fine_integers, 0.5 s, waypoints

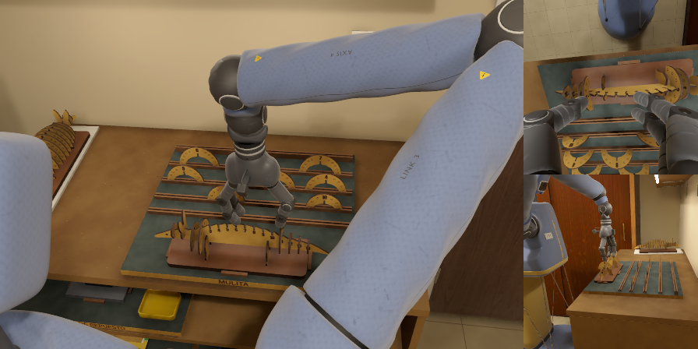R 595 -162 144, 0 -5 -100, 15 99 -5, 74, tips 0 -49 176, 15 47 177, -15 48 178. Base. Camera -147 -307 905, 75 14 -65, 14 -99 -4
59480,-16182,14356,2380,31315,-718,7417,0,-4909,17650,1517,4742,17738,-1517,4772,17796,0,0,0

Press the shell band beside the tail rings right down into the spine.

59391,-16321,13277,2405,31348,245,7547,0,-4936,17650,1517,4943,17938,-1517,4812,17799,-3,-7,0
